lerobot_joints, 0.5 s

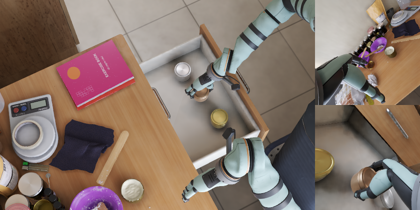R joints -10 46 -16 94 19 -32 52, 342 -426 56, 0 0 -100, 99 -17 0, 52, tips 13 6 105, 18 70 105, 3 70 105. L joints 84 12 -38 89 81 -141 116, 558 -56 491, -1 0 -100, -100 0 1, 81, tips 13 10 103, 18 -89 104, 3 -89 105. Torso joints 171. Camera 745 150 1791, -13 -33 -94, -89 45 -3
{"right_j1.pos": -9.7, "right_j2.pos": 46.3, "right_j3.pos": -15.7, "right_j4.pos": 93.7, "right_j5.pos": 19.1, "right_j6.pos": -32.4, "right_j7.pos": 52.2, "right_grip.pos": 64, "right_thumb_x.pos": 13.0, "right_thumb_y.pos": 5.9, "right_thumb_z.pos": 104.6, "right_index_x.pos": 18.2, "right_index_y.pos": 69.8, "right_index_z.pos": 105.5, "right_middle_x.pos": 3.4, "right_middle_y.pos": 70.3, "right_middle_z.pos": 105.1, "left_j1.pos": 83.6, "left_j2.pos": 11.9, "left_j3.pos": -38.5, "left_j4.pos": 89.3, "left_j5.pos": 81.5, "left_j6.pos": -141.3, "left_j7.pos": 115.8, "left_grip.pos": 100, "left_thumb_x.pos": 12.7, "left_thumb_y.pos": 10.3, "left_thumb_z.pos": 103.3, "left_index_x.pos": 17.8, "left_index_y.pos": -89.0, "left_index_z.pos": 104.3, "left_middle_x.pos": 3.4, "left_middle_y.pos": -89.5, "left_middle_z.pos": 105.3, "t1.pos": 171.2}

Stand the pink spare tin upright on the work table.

{"right_j1.pos": -8.8, "right_j2.pos": 55.7, "right_j3.pos": -10.3, "right_j4.pos": 111.7, "right_j5.pos": 34.0, "right_j6.pos": -52.4, "right_j7.pos": 59.1, "right_grip.pos": 45, "right_thumb_x.pos": 12.9, "right_thumb_y.pos": 22.7, "right_thumb_z.pos": 103.6, "right_index_x.pos": 17.1, "right_index_y.pos": 58.2, "right_index_z.pos": 104.6, "right_middle_x.pos": 3.5, "right_middle_y.pos": 61.7, "right_middle_z.pos": 104.3, "left_j1.pos": 83.5, "left_j2.pos": 11.9, "left_j3.pos": -38.5, "left_j4.pos": 89.3, "left_j5.pos": 81.4, "left_j6.pos": -141.2, "left_j7.pos": 115.8, "left_grip.pos": 100, "left_thumb_x.pos": 12.7, "left_thumb_y.pos": 10.3, "left_thumb_z.pos": 103.3, "left_index_x.pos": 17.8, "left_index_y.pos": -89.0, "left_index_z.pos": 104.3, "left_middle_x.pos": 3.4, "left_middle_y.pos": -89.5, "left_middle_z.pos": 105.3, "t1.pos": 171.3}
